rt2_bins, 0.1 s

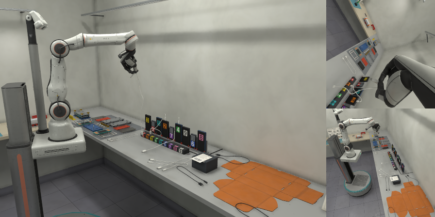R 561 154 1340, 48 17 -86, -35 94 -1, 0, tips 24 57 155, 27 75 157, 9 64 89, -14 61 79, -31 60 72. Base. Camera 106 -1652 1538, 34 91 -24, 94 -35 -1

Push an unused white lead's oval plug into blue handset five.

0 121 130 118 129 127 128 255 128 128 128 128 128 128 128 128 128 128 128 128 128 128 128 128 128 128
